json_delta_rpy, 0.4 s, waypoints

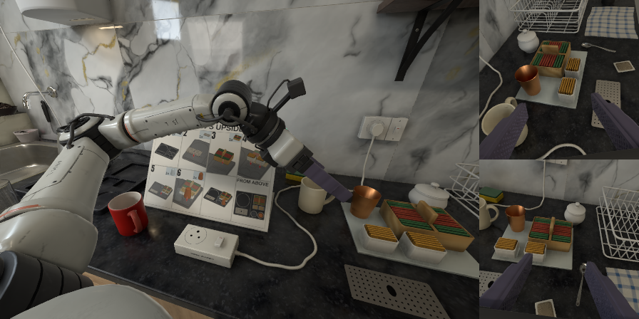R 535 -172 228, 70 40 -59, 49 -87 0, 78. L 499 163 199, 60 -51 -62, -65 -76 0, 94. Base. Head 45 26. Camera 135 65 404, 63 64 -43, 71 -70 0

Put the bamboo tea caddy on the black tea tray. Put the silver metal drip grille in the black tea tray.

{"right": {"position": {"x": 71.0, "y": 46.7, "z": -32.4}, "rotation": {"roll": -0.7, "pitch": 1.0, "yaw": -0.3}, "grip": 0.53}, "left": {"position": {"x": -7.4, "y": -75.6, "z": -68.8}, "rotation": {"roll": 1.2, "pitch": 1.2, "yaw": -9.4}, "grip": 0.76}, "base": {"forward": -0.2, "left": 0.1, "turn_left": 0.0}}
